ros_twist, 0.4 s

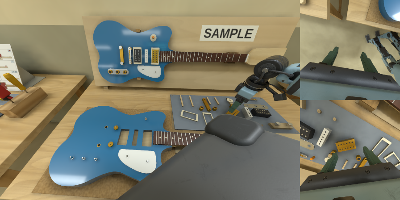R 242 -588 924, -1 0 -100, -6 100 0, 79. L 354 400 1031, 0 0 -100, -59 -81 0, 70. Base. Head -32 45. Camera 187 -43 1303, 60 -37 -71, -53 -85 0

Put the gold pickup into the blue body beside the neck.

right_twist: {linear: {x: -0.019, y: -0.027, z: -0.015}, angular: {x: 0.00, y: 0.00, z: -0.01}}
right_gripper: {position: 0.079}
left_twist: {linear: {x: 0.000, y: 0.000, z: 0.000}, angular: {x: 0.00, y: 0.00, z: 0.00}}
left_gripper: {position: 0.069}
cmd_vel: {linear: {x: 0.000, y: 0.000}, angular: {z: 0.000}}
head: {pan: 0.00, tilt: 0.00}
